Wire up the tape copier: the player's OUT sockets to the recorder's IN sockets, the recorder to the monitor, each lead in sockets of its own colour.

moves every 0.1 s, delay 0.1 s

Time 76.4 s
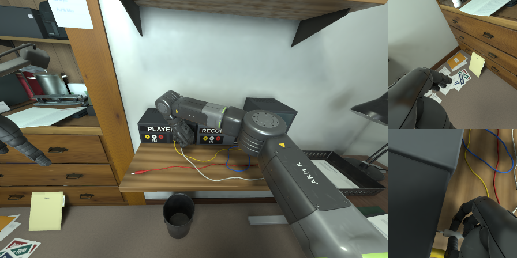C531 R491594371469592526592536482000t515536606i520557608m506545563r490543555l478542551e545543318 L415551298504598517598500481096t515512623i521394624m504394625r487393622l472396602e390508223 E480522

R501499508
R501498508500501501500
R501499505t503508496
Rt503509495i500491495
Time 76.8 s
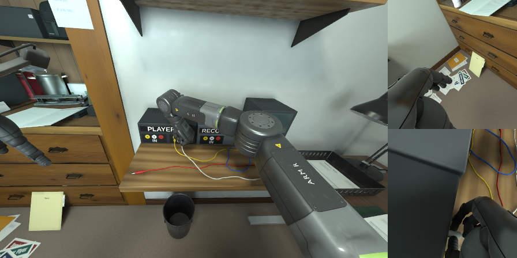C531 R491594374469591526591536482000t515536606i520557607m506545563r490543555l478542551e543544318 L415551298504598517598500481096t515512623i521394624m504394625r487393622l472396602e390508223 E480522

Rt504511494i501490494
Rt504513493i502488493
Rt504514492i502487491
Rt504516491i502485491
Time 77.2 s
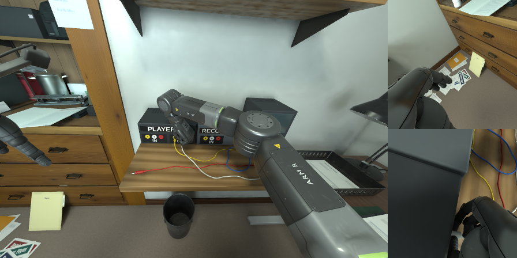C531 R491594374469591526591536482000t515536606i519556607m506545563r490543555l478542551e543544318 L415551298504598517598500481096t515512623i521394624m504394625r487393622l472396602e390508223 E480522

hold
Rt505517490i502484490
R502499503i503484489
Rt503511494i502490494
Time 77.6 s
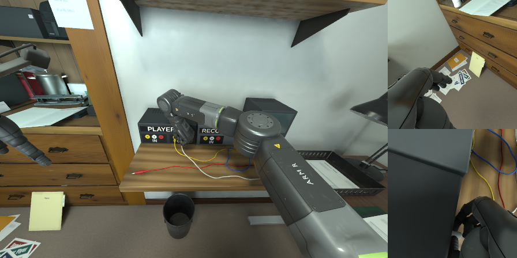C531 R491594374469591526591536482000t515536606i519556607m506545563r490543555l478542551e543544318 L415551298504598517598500481096t515512623i521394624m504394625r487393622l472396602e390508223 E480522

R502499501t501502499i501498499
R501499499t500499500i500501500
Rt500498500i499501500
R501498498501499500500t500497501i499502500
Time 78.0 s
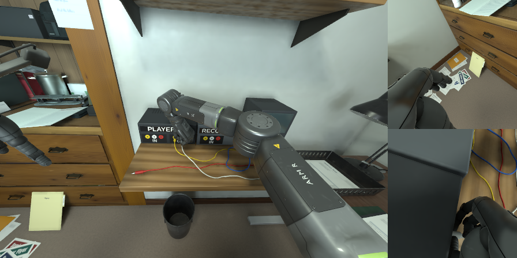C531 R491594374469591526591536482001t514535606i519558608m506545563r490543555l478542551e543544318 L415551298504598517598500481096t515512623i521394624m504394625r487393622l472396602e390508223 E480522

R501498497503498500500t500497500
R501499495505497500500i499502500
R501499494505496500500t500500499i500501500
R502499494505496500500t500501500
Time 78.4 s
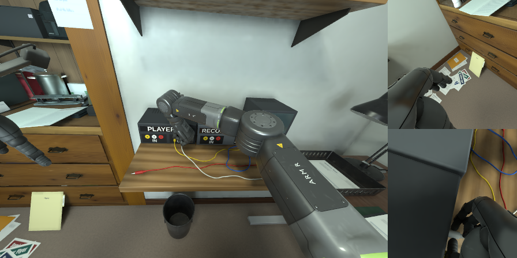C531 R491594373468590528592537485005t514532606i519560608m506545563r490543555l478542551e545543318 L415551298504598517598500481096t515512623i521394624m504394625r487393622l472396602e390508222 E480522

R501499495505496500500t502501500i500501500m500499504r500499504l500499503
R502500495505497500500t502500501m500499506e509496500
R501500494505497500500t502500501m500500506r500498507l501498506e509494499
R501500494505496500500m500500506r500499503l500499503e508497500
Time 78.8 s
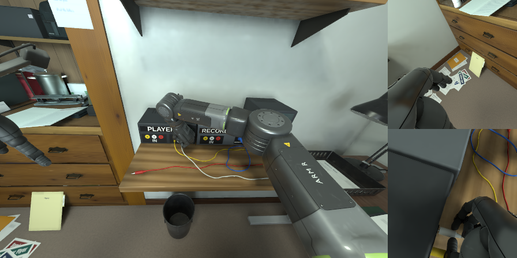C531 R491594372467588533592538493005t516533606i519561608m507544566r490542559l478541553e550542318 L415551298504598517598500481096t515512623i521394624m504394625r487393622l472396602e390508223 E480522

R501499494505496500500t501500500m500500505r500500502l500500503
R501499495505496500500m500499504r500500502l500500502
R502500495505497500500
R501500496504497500500r500500502
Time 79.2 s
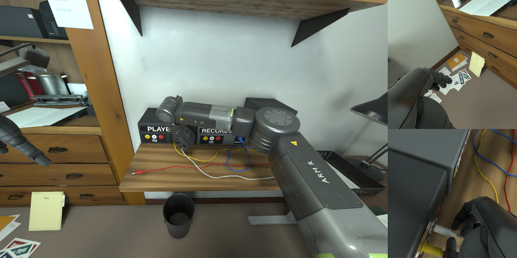C531 R491594370465586538593538501005t517533606i518561608m507544573r490541563l478540557e553541318 L415551298504598517598500481096t515512623i521394624m504394625r487393622l472396602e390508223 E480522

R501499497r500500502l501500501
hold
Rl500499501
Rt501504500i500496500l500499501
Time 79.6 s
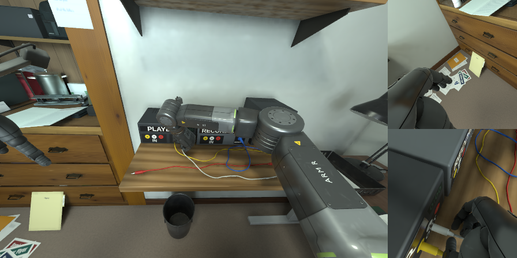C531 R491594369464584540593538504005t517533606i518561608m507543574r490541565l479540559e555541318 L415551298504598517598500481096t515512623i521394624m504394625r487393622l472396602e390508223 E480522

Rt500505500i500495500
R500499499501500500500t500504500i500495500r500500501
Rt500502500i500495500
Ri500495500
